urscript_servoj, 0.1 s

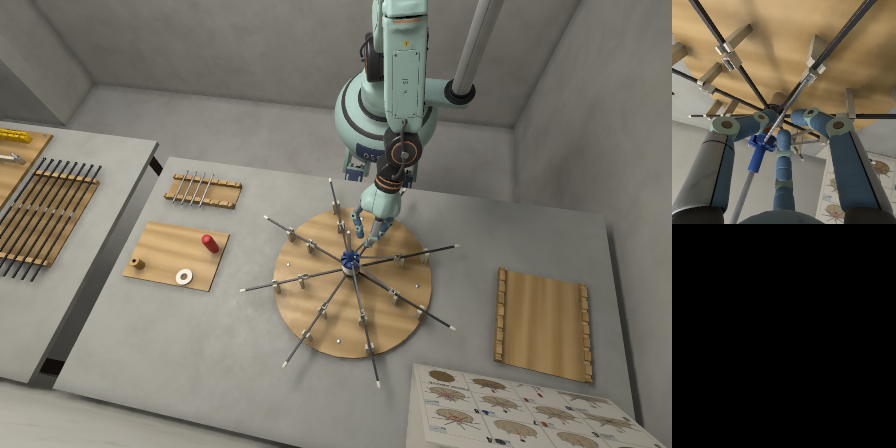R joints -12 7 138 -89 18 31, 393 19 112, 44 -19 -88, 41 91 0, 20, tips 0 -18 146, 15 9 146, -15 9 147. Torso joints 203. Base. Camera 793 63 929, -46 -14 -88, -20 98 -5
servoj([-0.2134, 0.1303, 2.4090, -1.5589, 0.3164, 0.5410])
rq_move(220)
set_thumb([0.000, -0.018, 0.146])
set_index([0.015, 0.009, 0.146])
set_middle([-0.015, 0.009, 0.147])
set_torso([0.203])
set_base([0.000, 0.000, 0.0000])

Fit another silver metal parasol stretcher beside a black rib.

servoj([-0.2109, 0.0552, 2.4187, -1.3120, 0.3289, 0.3428])
rq_move(219)
set_thumb([0.000, -0.019, 0.147])
set_index([0.016, 0.009, 0.146])
set_middle([-0.016, 0.009, 0.147])
